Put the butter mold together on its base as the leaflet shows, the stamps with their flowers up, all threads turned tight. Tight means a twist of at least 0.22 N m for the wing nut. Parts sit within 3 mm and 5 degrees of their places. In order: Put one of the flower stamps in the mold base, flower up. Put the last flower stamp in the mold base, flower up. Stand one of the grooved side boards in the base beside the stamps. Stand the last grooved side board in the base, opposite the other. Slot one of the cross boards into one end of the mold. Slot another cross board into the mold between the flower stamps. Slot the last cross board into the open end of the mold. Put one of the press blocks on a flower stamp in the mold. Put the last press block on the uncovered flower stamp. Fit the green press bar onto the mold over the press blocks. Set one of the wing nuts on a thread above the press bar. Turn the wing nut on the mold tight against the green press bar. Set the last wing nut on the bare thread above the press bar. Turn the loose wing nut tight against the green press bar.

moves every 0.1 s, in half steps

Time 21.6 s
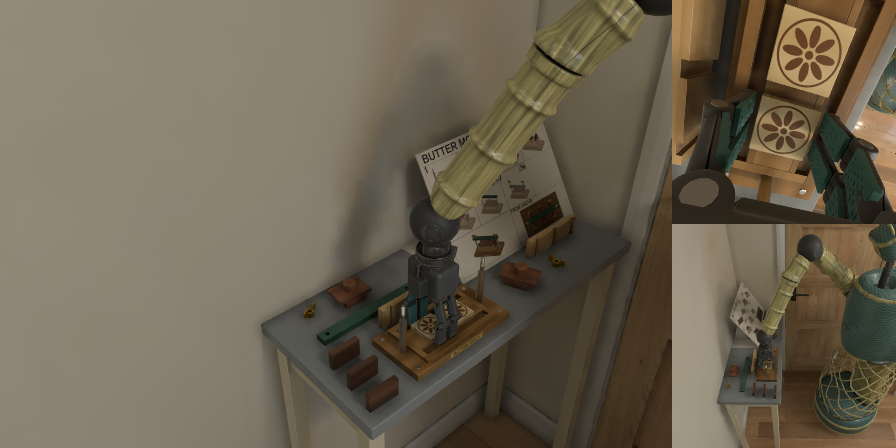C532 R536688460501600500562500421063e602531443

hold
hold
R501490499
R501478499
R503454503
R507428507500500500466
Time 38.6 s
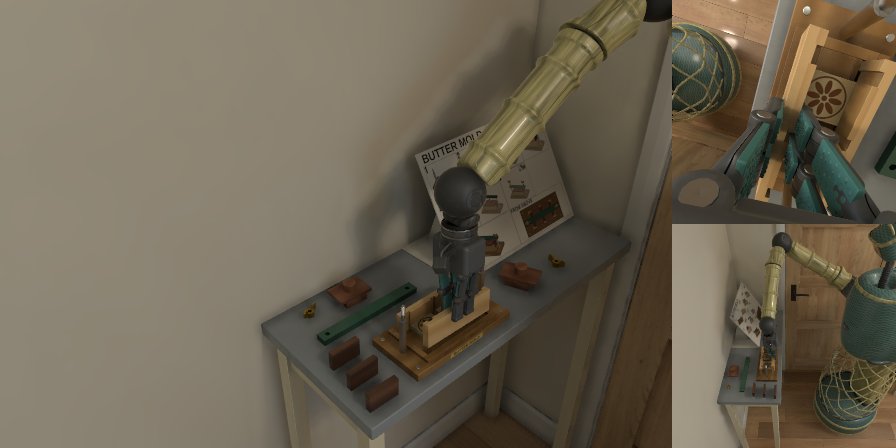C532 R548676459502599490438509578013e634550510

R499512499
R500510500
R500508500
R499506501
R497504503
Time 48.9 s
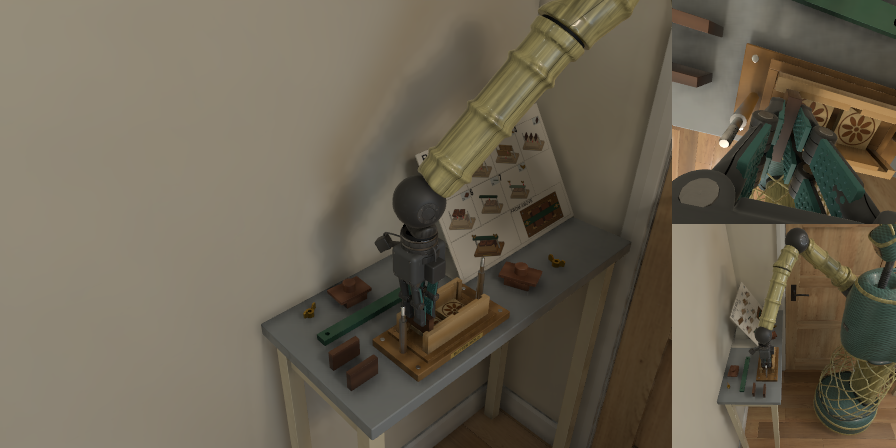C532 R529675455502600501579498562011e612532469

R500510500
R500510500
R501510499
R501510499
R500510500
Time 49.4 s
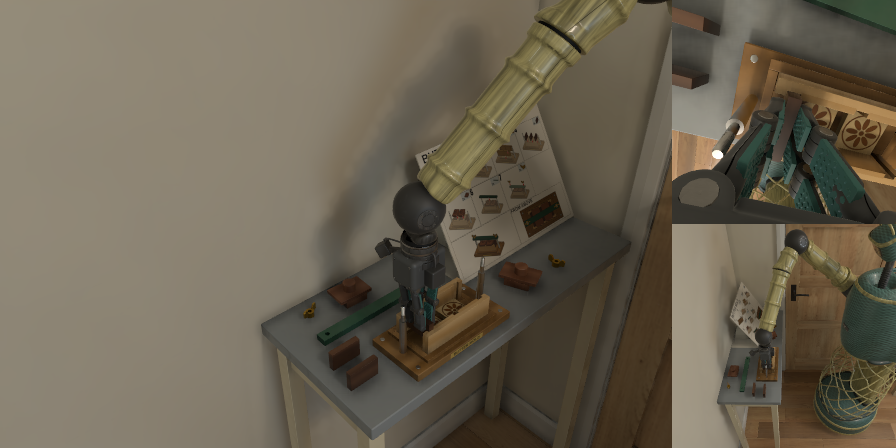C532 R530678455502600501579498562011e610533468

R500510500
R500510500
R500510500
R500508500
R500508500
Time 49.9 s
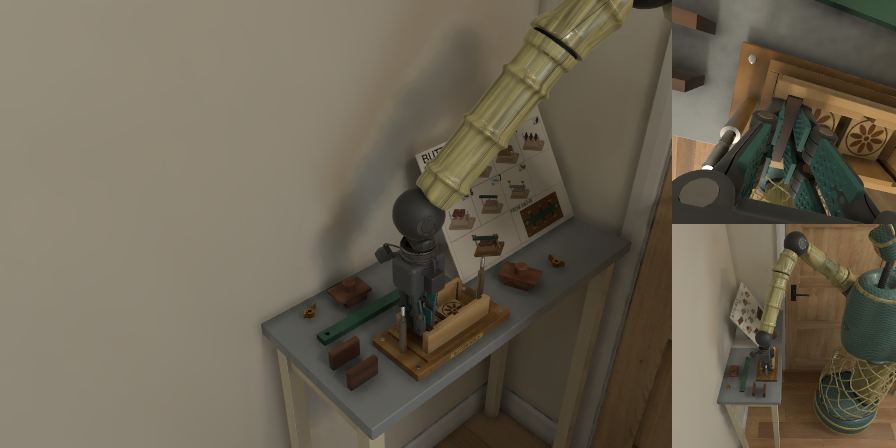C532 R529680455502600501579498562011e609535468

R500510500
R500508500
hold
R500500500
hold
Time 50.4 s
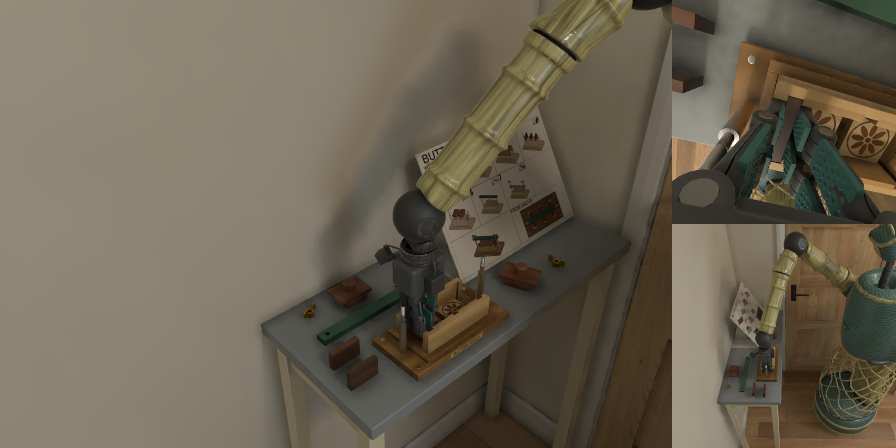C532 R529681455502600501579498562011e609535468

hold
hold
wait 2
R500500500500500500510
hold
hold
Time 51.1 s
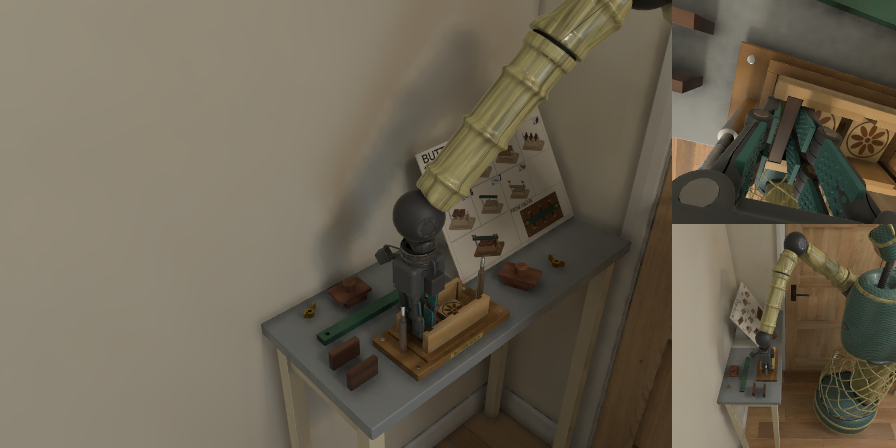C532 R529681455502600501579498562017e609535468

hold
R500496500500500500506
R501484499
R501462499
R500432500
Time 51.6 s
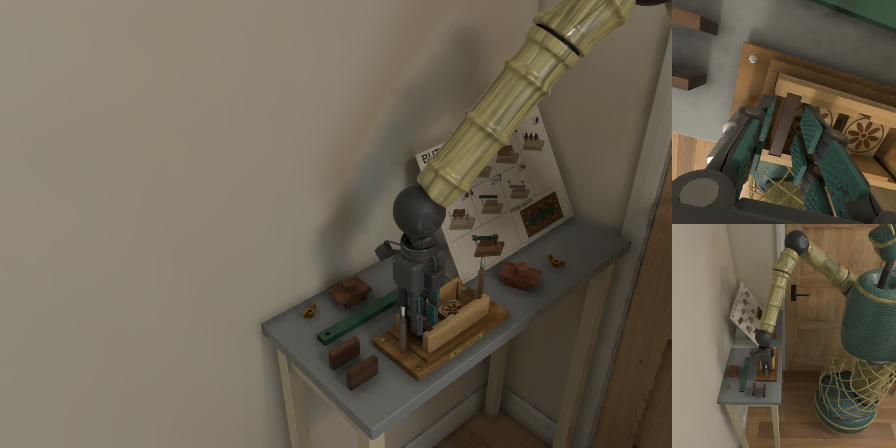C532 R529677455502600501579498562027e611533468

R497412497500496500500
R489406492500482500500e542468511
R479418484500466500500e530486521
R466452477499446499500
R458484472499430499500
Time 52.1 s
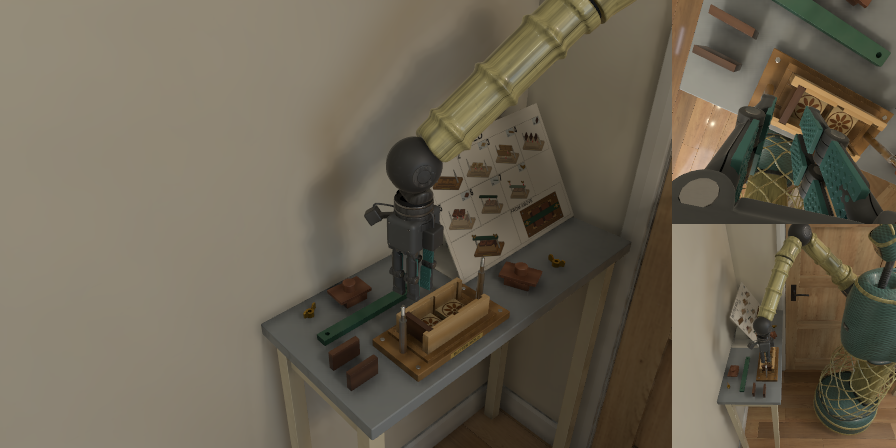C532 R525656452501600501561498580027e619527471

R453504467499426499500
R455510466497426500500e469552531
R456516467497426500500e466556531
R456524467499426501500e462558524
R456532467499426501500e460560517
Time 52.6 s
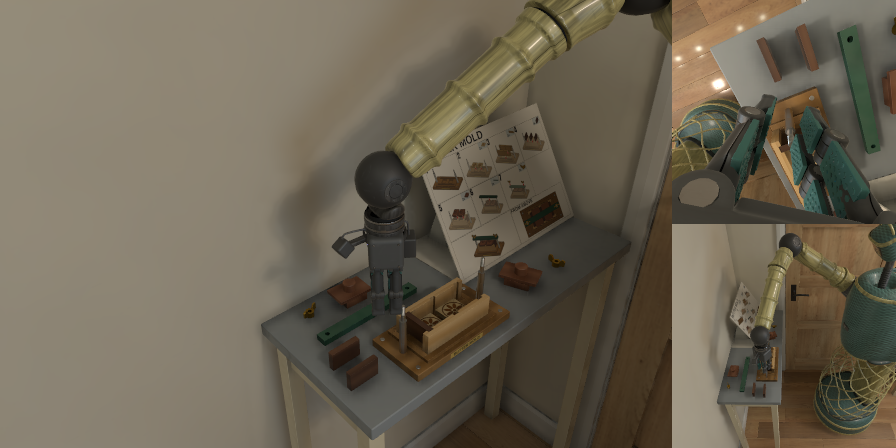C532 R513659443501600500494500600027e610541478

R458540469499430501500e459562513
R460550472499436501500e459564510
R467556476499444501500e460562506
R476558482500460503500e469552503
R486554489500476503500
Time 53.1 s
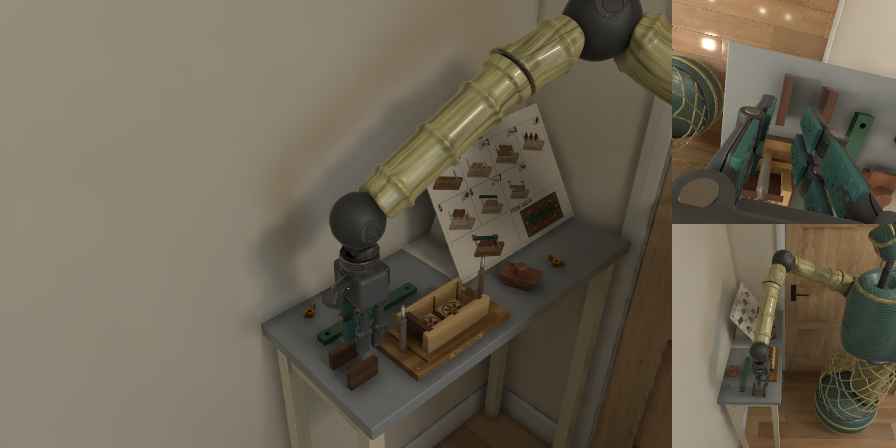C532 R503673436500600500442500582027e599557480

R496540493499488501500
R499524499
R500510500501500501500
hold
R500498500500500500500
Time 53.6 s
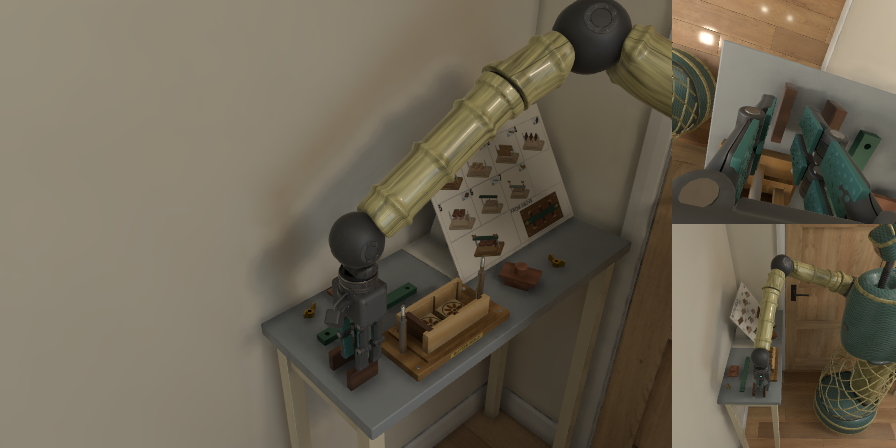C532 R502679435499600500438500578027e597561480

hold
R501500501
R501504499
R501512499
R500524500
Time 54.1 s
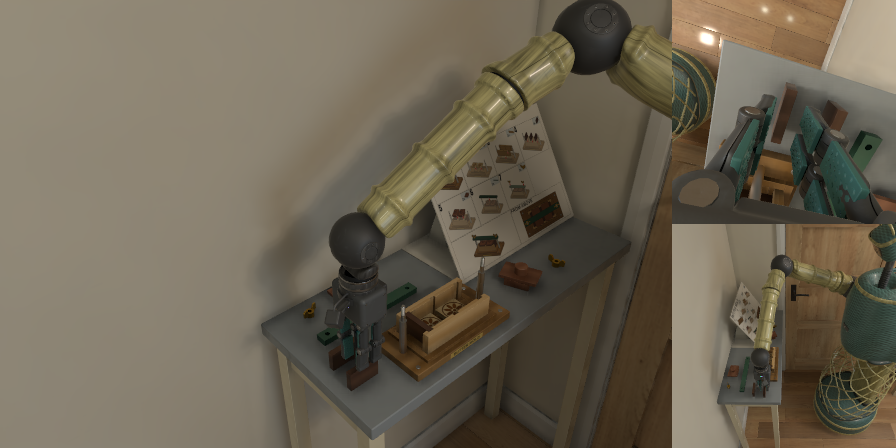C532 R502679435500600499438500578027e596562480

R500534500500498500500
R499534499
R500524497
R501514499501500501473
hold
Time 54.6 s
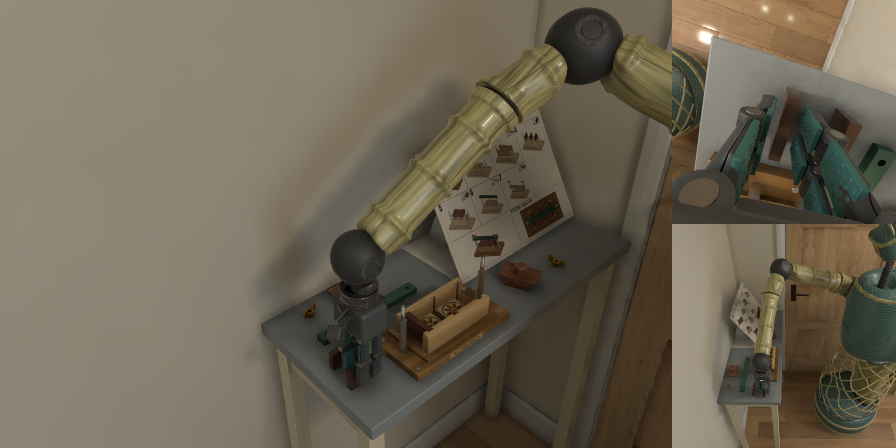C532 R502687435500600499437500578027e594565479

R500500500500500500500
hold
R500496500e501504507
R500484500
R500464500
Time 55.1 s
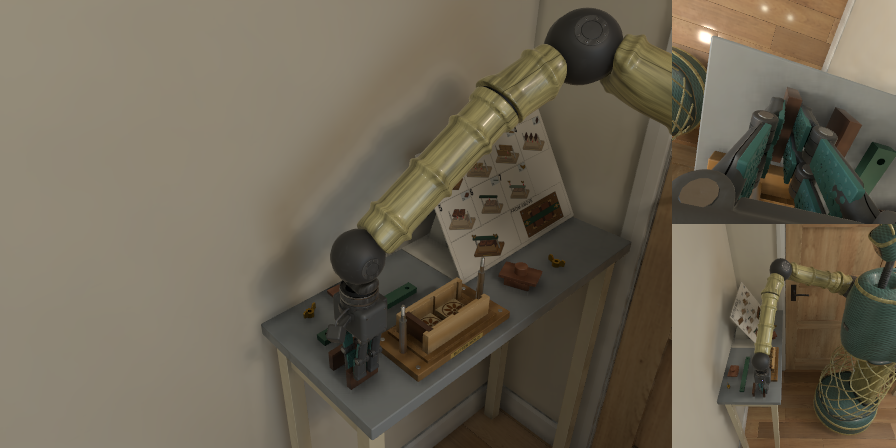C532 R502687435499600500437500578011e595565480

R500434500
R504408501500498500500e530456507
R514396508500486500500e541454518
R524400518499472499500e548456528
R538414530500458497500e555466544
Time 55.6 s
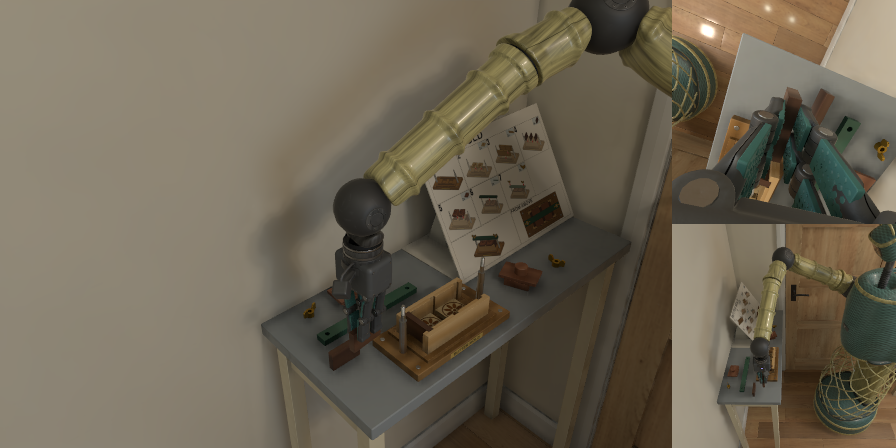C532 R505663438499600500429499571011e604553483

R549434535501448499500e558478555
R554452542500442500500e561488561
R557466542500438497500e559498562
R559476542500434497500e558506561
R559486545501434499500e559510562
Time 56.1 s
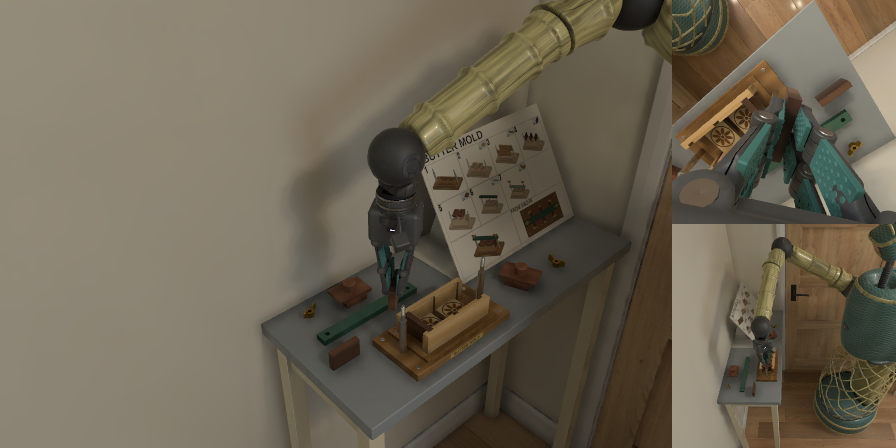C532 R520650449499600500402499522011e621550500

R558494544500434500500e558516561
R561504544500434497500e555522558
R559516542500436497500e554528557
R555530541499438499500e551532554
R551546537500444500500e542538548
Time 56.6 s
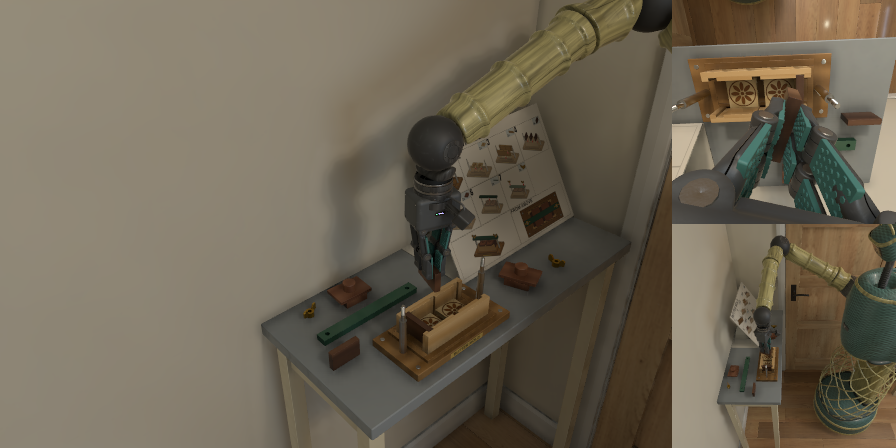C532 R536652461499600499408499461011e636557516

R542556531501454499500e531538540
R528562520501470499500e511536525
R513558510500484500500e499530516
R506544503e493522507
R501524499500498500500
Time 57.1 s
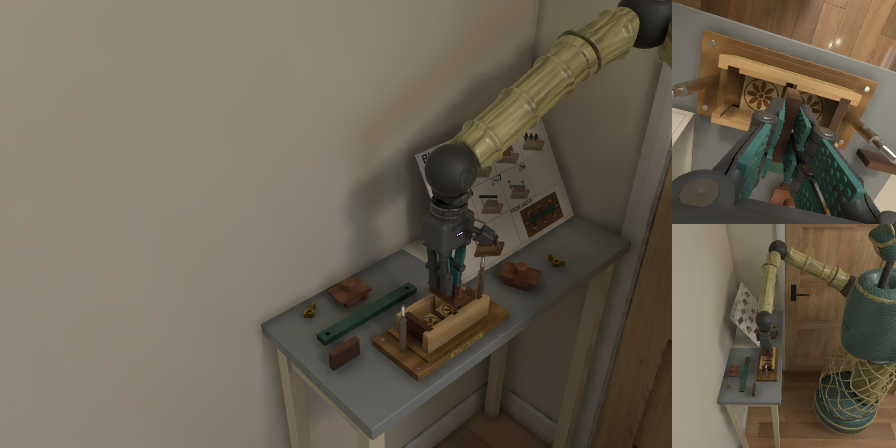C532 R543667466500600500421499439011e639565523

hold
hold
R500500500
hold
hold
R500504500
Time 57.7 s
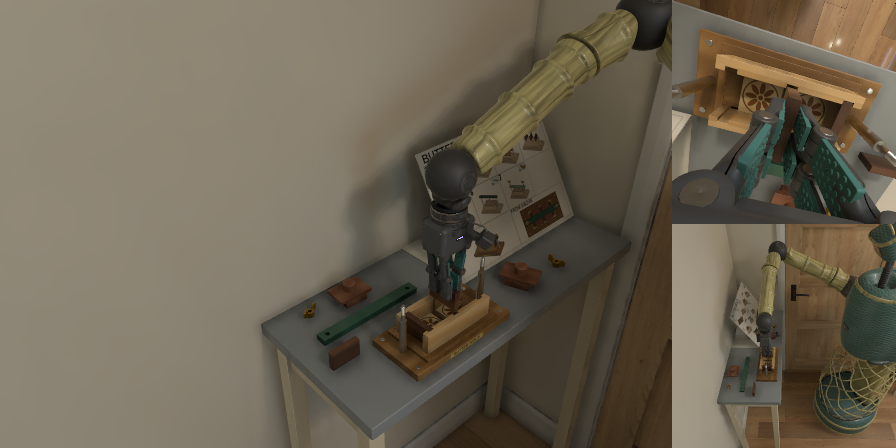C532 R543669466500600500421500439011e639566522

R500508500497500500500
R501510499
R501510499
R500508500
R499508499
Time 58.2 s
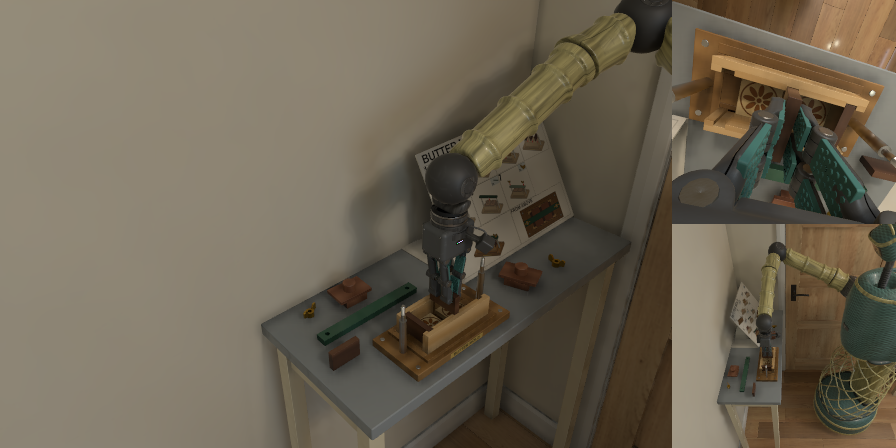C532 R543671466500600498421499439011e639567523

R500508500
R500508500
R501508499
R500510497
R500510500
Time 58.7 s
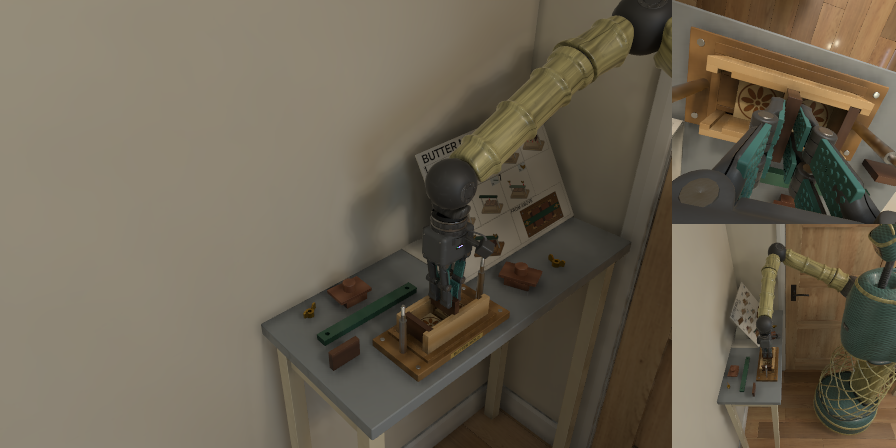C532 R543674466500600498421499439011e638568523

R500510500
R500510500
R501510499
R501510499e499512504
R500510500
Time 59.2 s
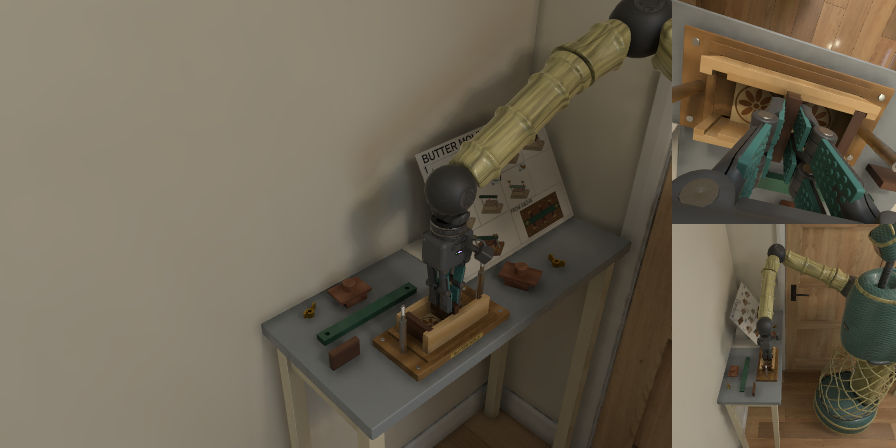C532 R543677466500600498421499439011e637570523

R500510500
R500510500
R500510500
R500510500
R501510499
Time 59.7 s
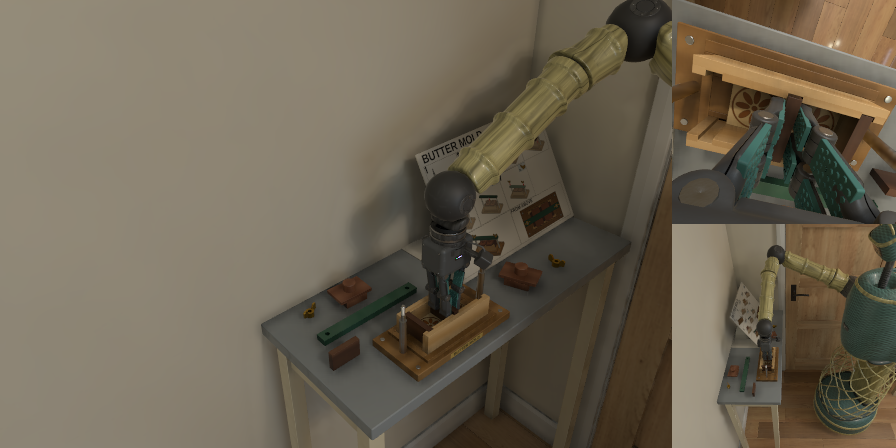C532 R543680466500600498421499439011e636572524

R501510499
R500510500
R500508500
R500508500
R500500500500500500500
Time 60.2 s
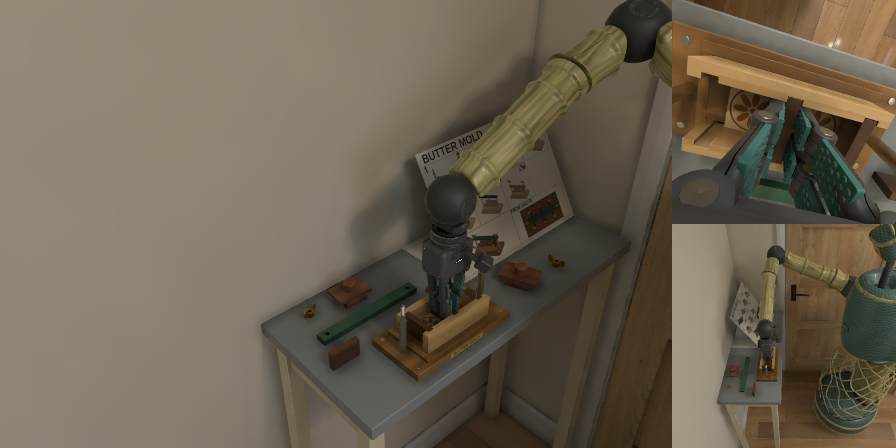C532 R543681466499600499421499439011e636572523

hold
hold
hold
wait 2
R500500500500500500510
hold
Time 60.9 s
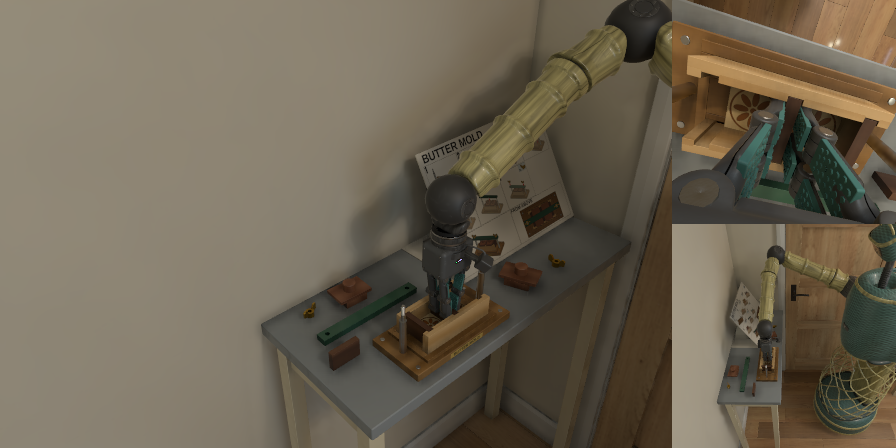C532 R543681466499600499421499439014e636572523

hold
hold
R500500500500500500506
R500492500
R499480499
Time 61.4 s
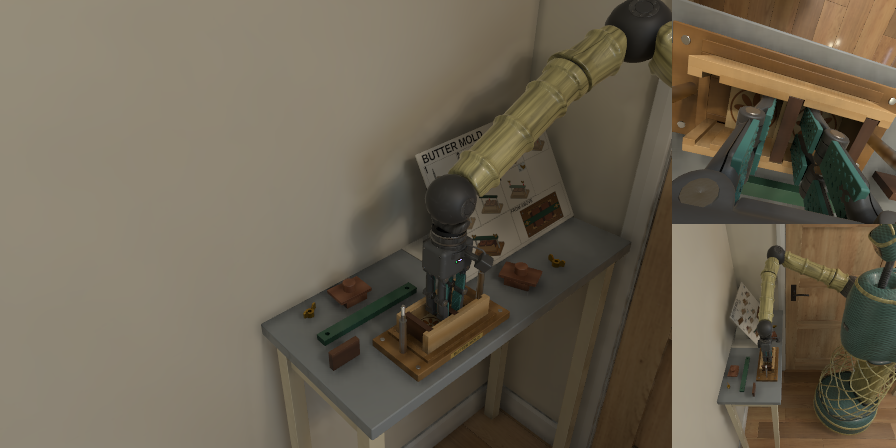C532 R543681466499600499421499439027e636572523

R497458497500502500500
R493436496500508500500e511472494
R477426491500520500500
R460428486499536499500
R445440479500548497500
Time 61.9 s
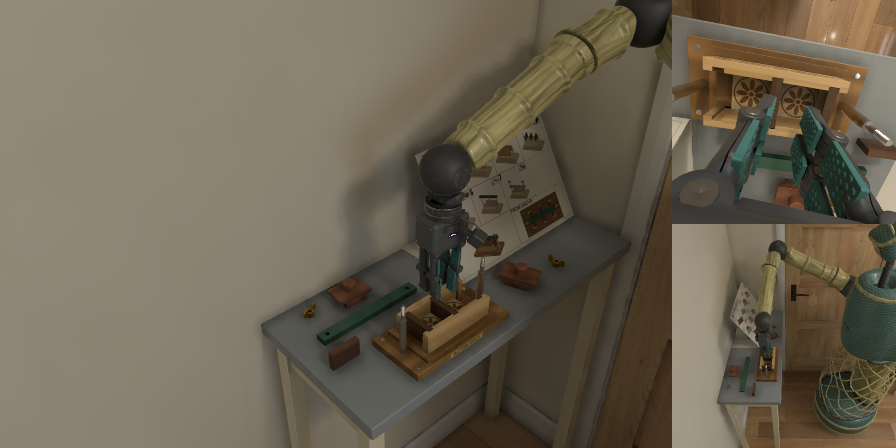C532 R538664464499600498412498452027e636563520

R439456476501554499500e455470455
R436470476500558500500e452480455
R435482477500560500500e449484452
R434490476501562501500e446486449
R432498474501562501500e445490448
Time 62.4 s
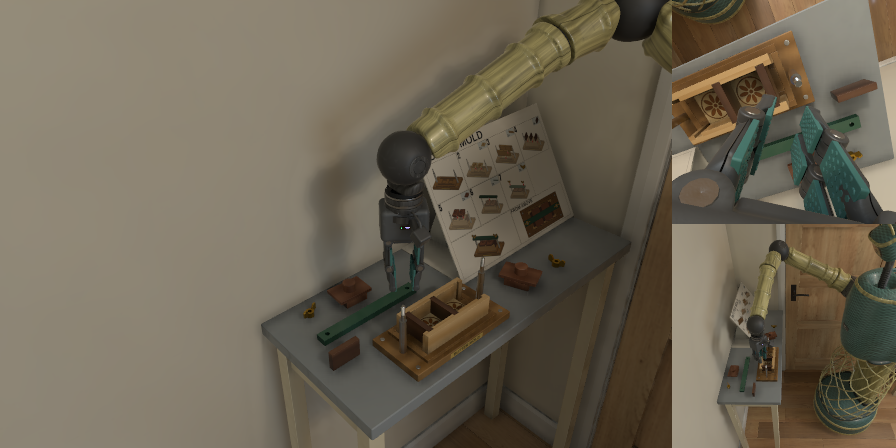C532 R523657459500600499400500500027e623557506

R435506474500560500500e443494446
R435514477500560500500e442502448
R436524479501558501500e442510448
R438534477501558501500e442516448
R445546479501552501500e445522450
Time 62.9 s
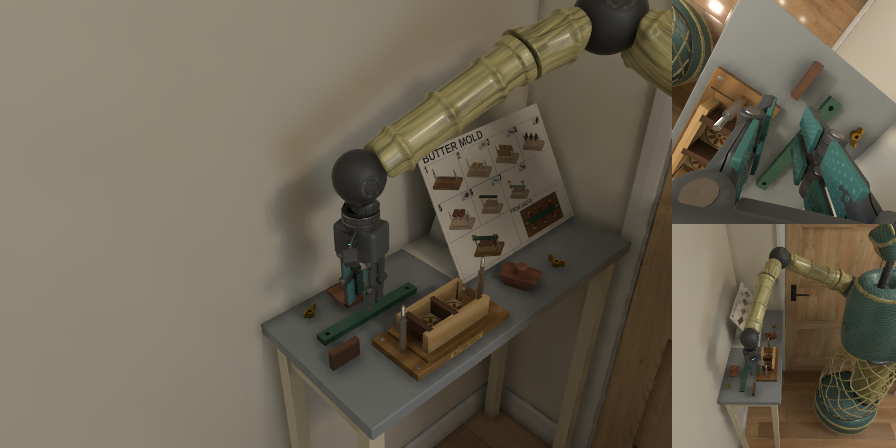C532 R503662451500600499419500559027e607559492

R452556480501544501500e449530458
R465560487501532501500
R479560493500520500500
R492546497499510501500
R499532499
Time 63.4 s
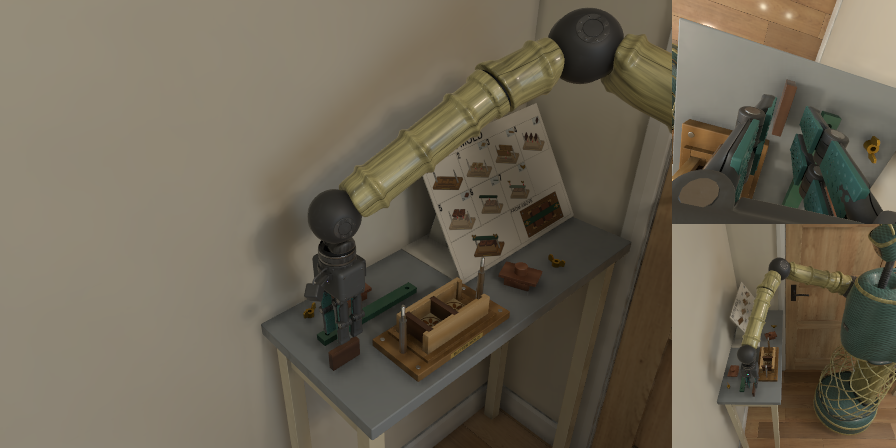C532 R494677448500600499438501578027e596567484

R500516500501500501500
hold
hold
hold
R501500501
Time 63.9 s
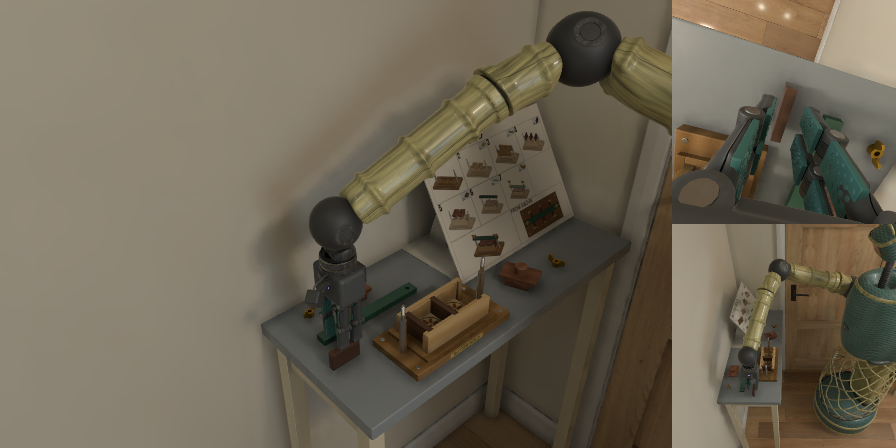C532 R494679448500600500438500578027e596567484

R501510499
R500522497499500501500
R500532497e494522508
R500534500
R500528500
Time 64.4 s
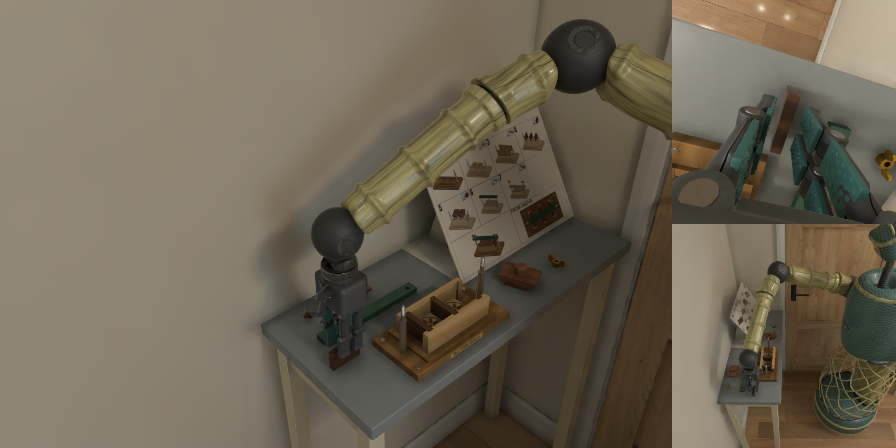C532 R494685448499600499438500579027e595571485

R500516500500500500473
hold
hold
hold
hold
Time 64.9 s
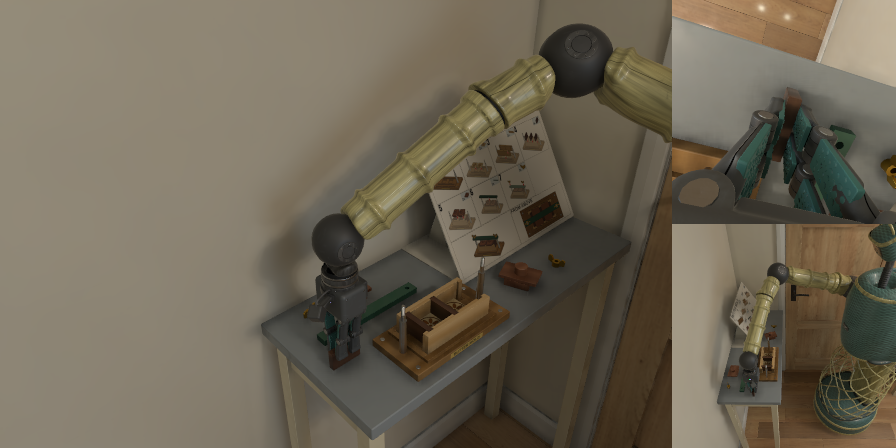C532 R494687448499600499438500579011e594572485

R501486499
R501470499
R506442503500504500500
R516420507500510500500e530450507
R534414514500524500500e544438516
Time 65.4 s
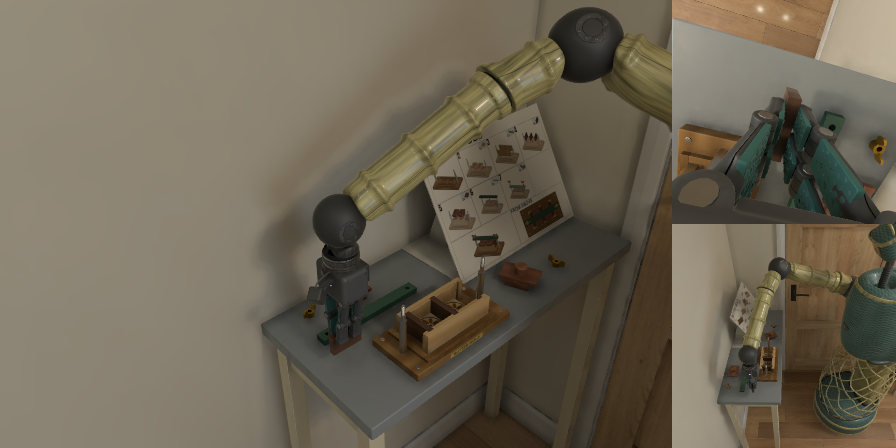C532 R496676449499600499441500581011e598565485

R552422524499538499500
R565436531499548499500
R572452533500552497500
R575466533500554497500
R576476534500556497500e562442511
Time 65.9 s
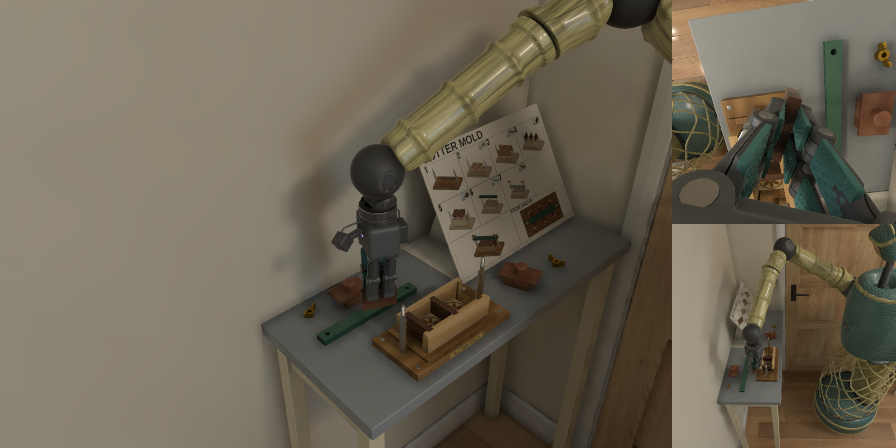C532 R513660456499600499481500598011e614545489

R578484535500558500500e561446510
R579490537500558500500e559446503
R581494535500558497500e557450497
R579500534500558497500e552454496
R578506535499558499500
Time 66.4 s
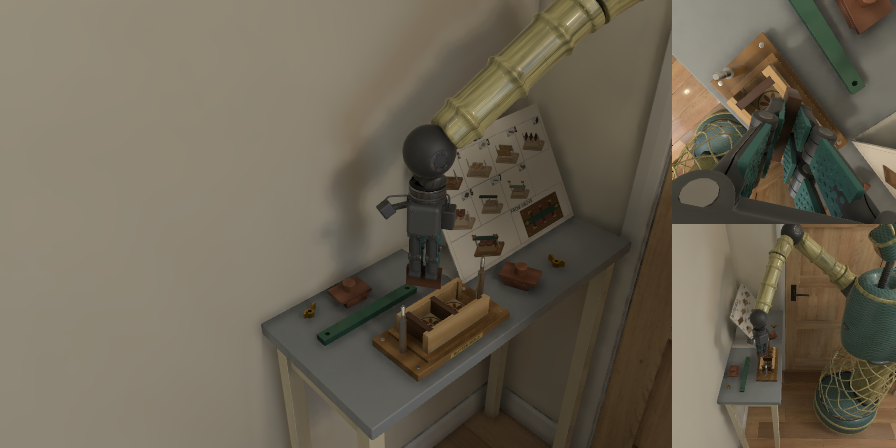C532 R533657465499600500530501595011e631530490

R578512535500556500500
R575518533501554499500
R569524530501550499500
R554530523501538499500e514486492
R537534517500526500500e503498497
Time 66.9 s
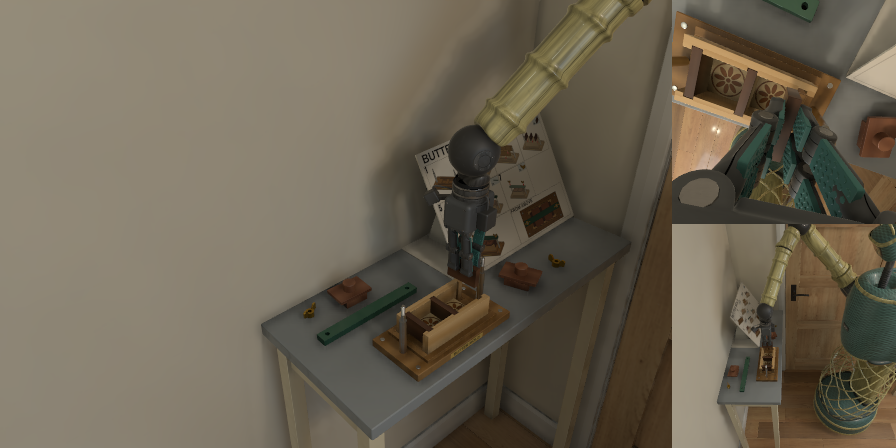C532 R553663474499600500573501569011e640522486

R518530510500514500500e492504497
R506522503
R500512497
R500504497500500500500
hold
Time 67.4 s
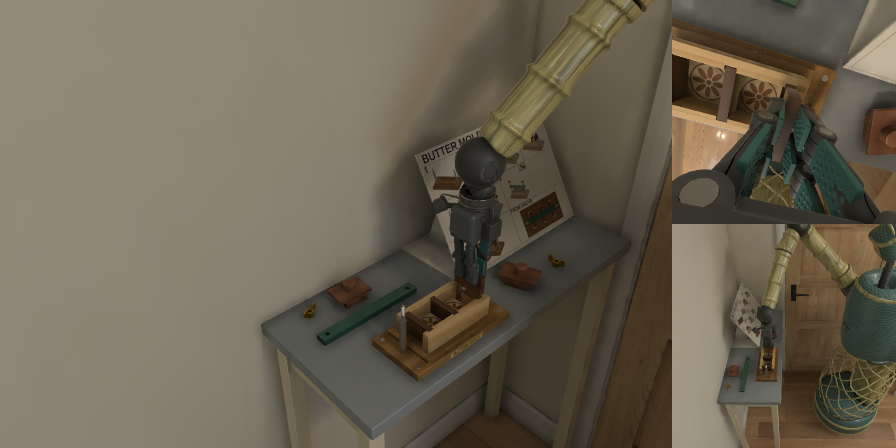C532 R557669476499600500579500562011e638522486

hold
hold
hold
R499500499
hold
R499500499
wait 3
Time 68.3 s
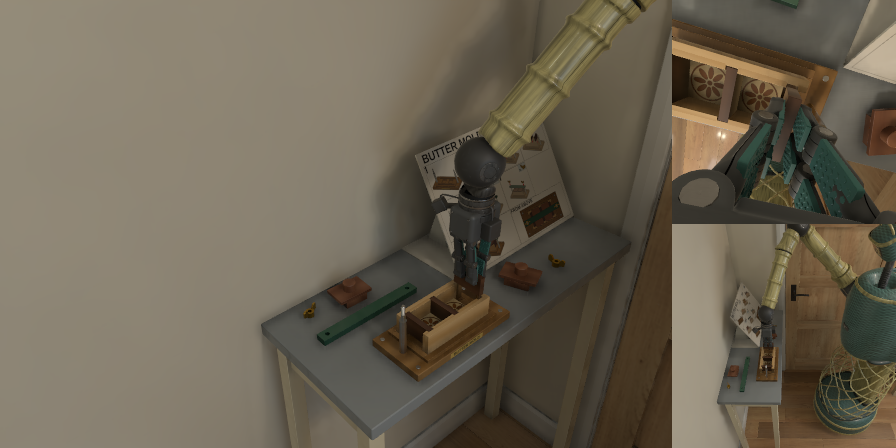C532 R556669476499600500579501562011e638523486

R500500500501500499500
R499504501500502497500
R497508500500502497500
R497510500501500499500
R500508500
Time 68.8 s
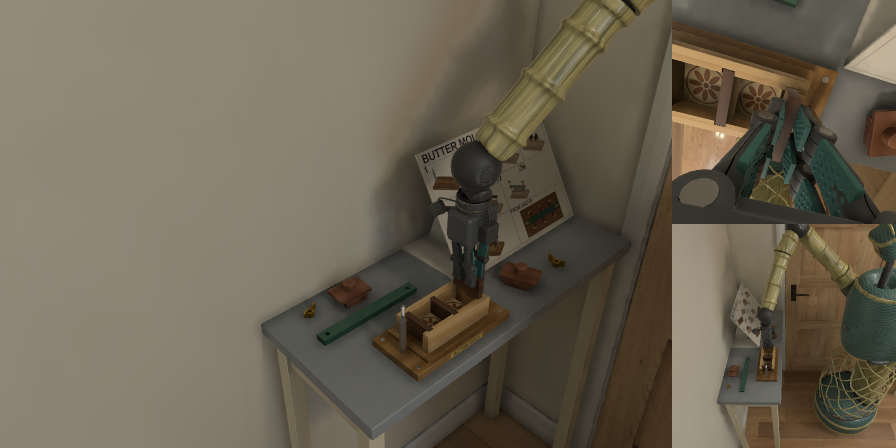C532 R556671476501600501579499561011e635523485

R501506499
R501508499
R500510500
R500510500
R500510500
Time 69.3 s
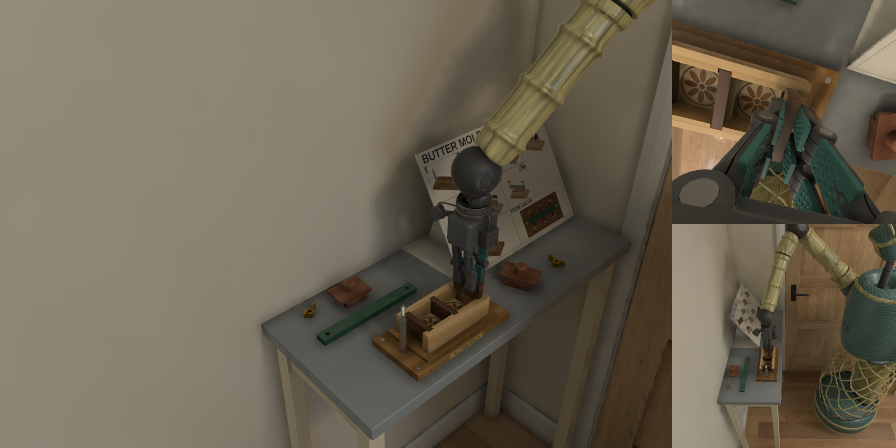C532 R556673476501600501579499561011e634524485

R500510500
R500510500
R500510500
R501510499
R501510499
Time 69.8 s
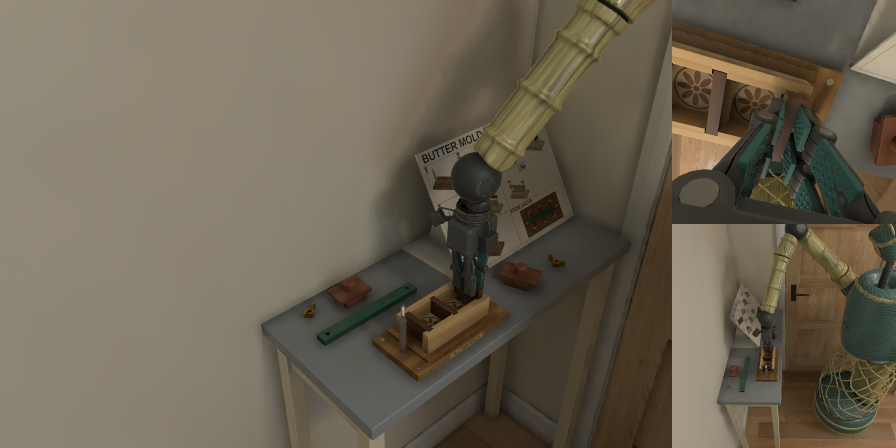C532 R556676476501600501579499561011e632526485

R500510500
R500508500
R500508500
R500510500
R500510500
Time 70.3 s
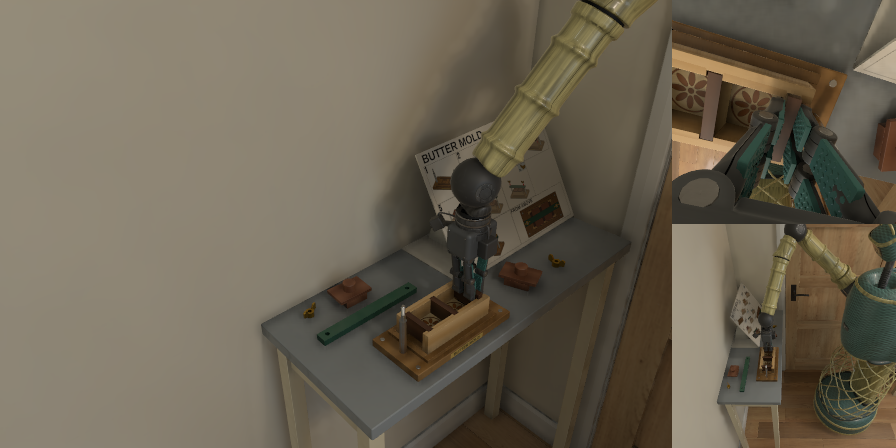C532 R556679476501600501579499561011e630527485

R500510500
R501510499
R501510499
R500510500
R500508500
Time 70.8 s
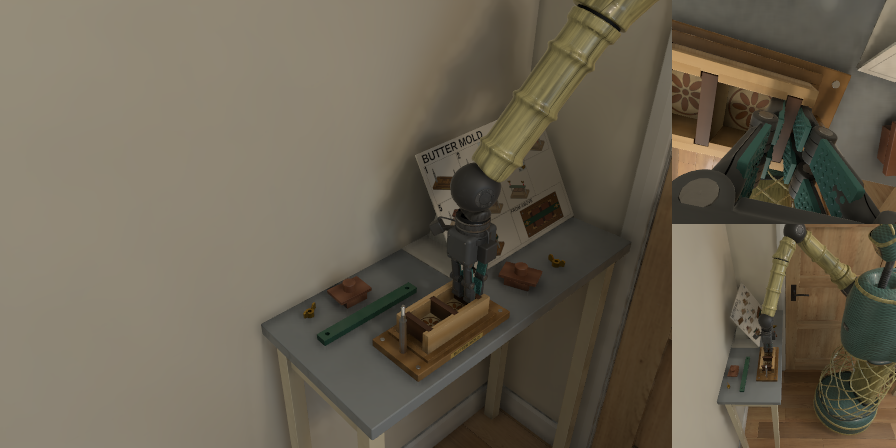C532 R556681476501600501579499561011e628528484

hold
R500500500
hold
hold
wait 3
R500500500500500500510
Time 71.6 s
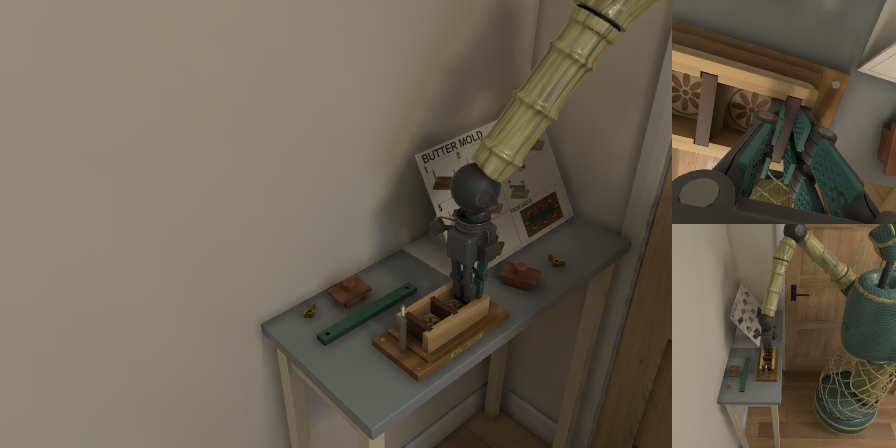C532 R556681476501600501579499561011e628528484

hold
hold
hold
R499494499
R499482499
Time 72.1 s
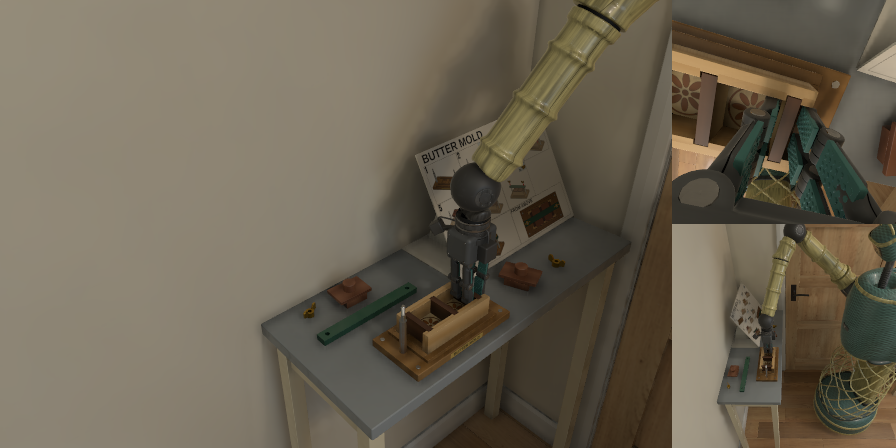C532 R556681476501600501579499561021e629528484

R500460500
R501430499
R501406499e559460500
R503392500500502500500e569458501
R517408509500516500500e566458493
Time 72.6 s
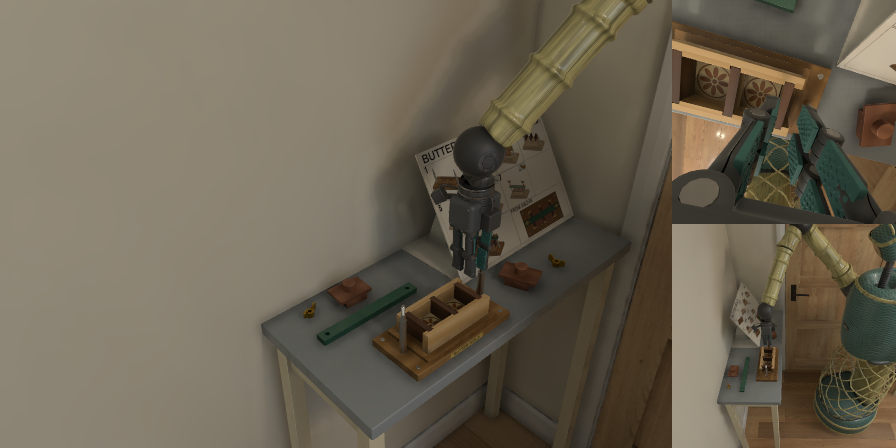C532 R556661476500600501580499561021e642519484

R544450518500538500500
R565490528500554500523
R569510535500560500500
R566522538500562500500
R564528541500560500500e509486483
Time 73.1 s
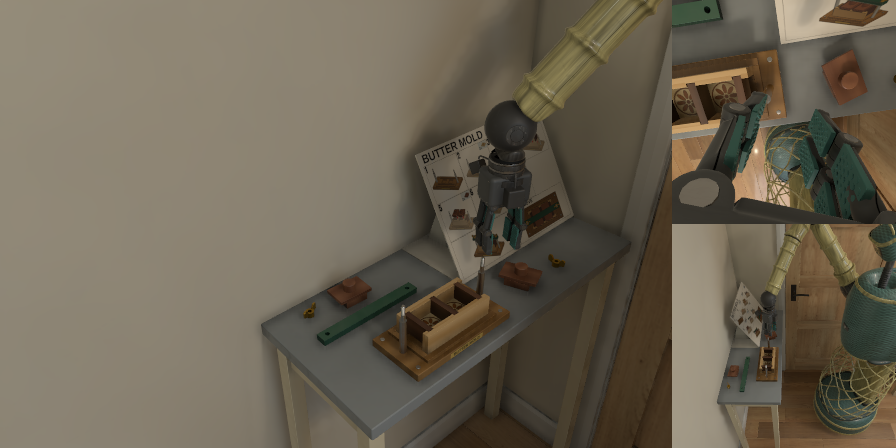C532 R572657484500600501599500517044e652509477

R561532544501560499500e501494487
R555538550501558499500
R549544550500556500500
R542548548500552500500
R537550542501544499500
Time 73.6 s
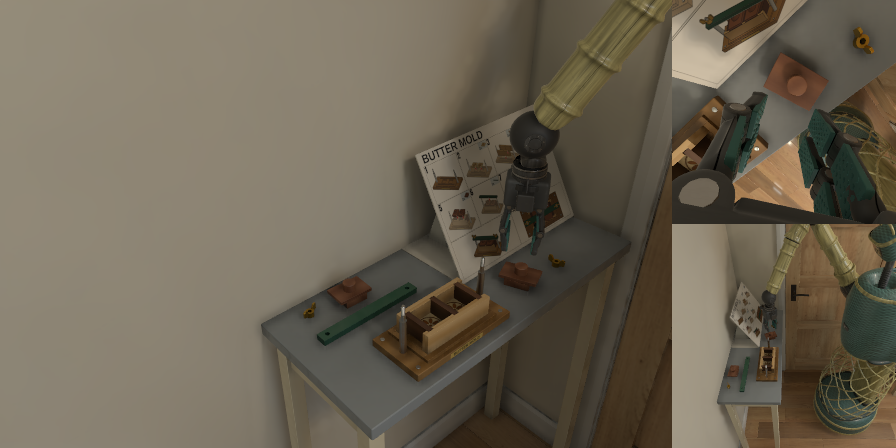C532 R587668497500600500593500463044e650510476

R525550531501532499500
R516542518503520500500
R507532507
R503518500500502500500
R500508500
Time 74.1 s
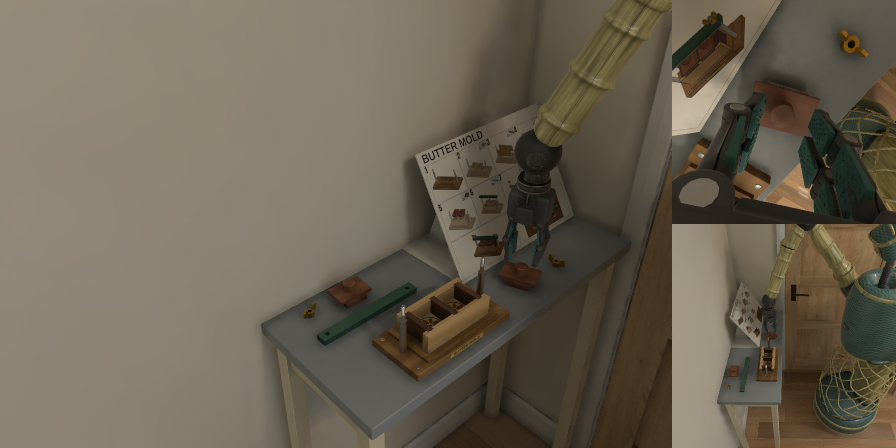C532 R591678502501600500585500448044e643515478

hold
hold
hold
R500504497
R499514499
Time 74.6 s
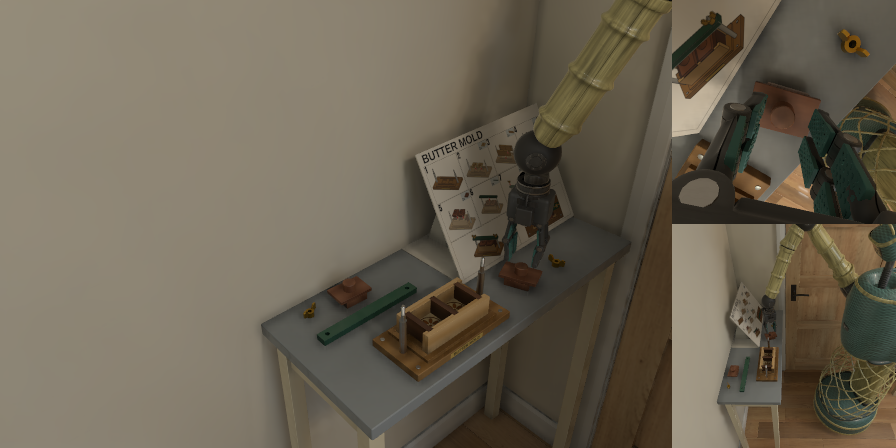C532 R591679502501600500585500448044e642515478

R497524500500498500500
R499530501e482518513
R500528500e480518511
R500524500e482514507
R499516499501500501500e489510503
